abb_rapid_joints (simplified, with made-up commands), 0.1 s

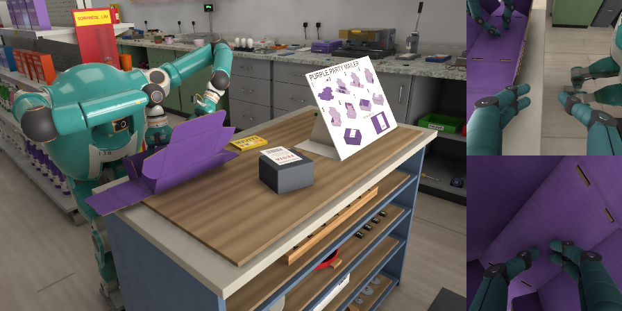R joints 121 42 -71 97 87 -95 33, 514 -5 32, 12 -3 -99, 65 76 6, 15, tips 0 -16 145, 12 16 147, -12 16 146. L joints 77 115 -50 134 140 -47 27, 371 198 57, 2 -67 -74, -100 -3 -1, 43, tips 0 30 145, 12 -30 147, -12 -29 146. Torso joints 315. Base. Camera 1403 -488 513, -70 59 -41, 67 74 -5
T_ROB_R: MoveAbsJ [120.6,41.5,-71.0,97.1,87.3,-95.1,32.8], v10, fine, tool0;
T_ROB_R: g_MoveTo 14.9;
T_ROB_R: Set_thumb [0.0,-16.3,144.8];
T_ROB_R: Set_index [11.5,15.7,146.5];
T_ROB_R: Set_middle [-11.5,15.6,146.4];
T_ROB_L: MoveAbsJ [77.2,114.6,-49.9,134.4,139.7,-46.7,26.9], v10, fine, tool0;
T_ROB_L: g_MoveTo 42.7;
T_ROB_L: Set_thumb [0.0,30.4,145.1];
T_ROB_L: Set_index [11.5,-29.7,146.8];
T_ROB_L: Set_middle [-11.5,-29.0,146.2];
Set_torso [315.1];
Set_base [0.0,0.0,0.0];

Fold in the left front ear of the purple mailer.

T_ROB_R: MoveAbsJ [120.1,41.3,-71.4,97.1,86.8,-94.4,32.9], v40, fine, tool0;
T_ROB_R: g_MoveTo 15.8;
T_ROB_R: Set_thumb [0.0,-16.8,145.5];
T_ROB_R: Set_index [11.5,15.6,147.1];
T_ROB_R: Set_middle [-11.5,16.2,147.1];
T_ROB_L: MoveAbsJ [77.2,114.4,-49.9,134.2,139.7,-46.8,26.9], v10, fine, tool0;
T_ROB_L: g_MoveTo 43.0;
T_ROB_L: Set_thumb [0.0,30.8,145.2];
T_ROB_L: Set_index [11.5,-29.8,146.1];
T_ROB_L: Set_middle [-11.5,-29.4,146.3];
Set_base [0.1,0.0,0.0];
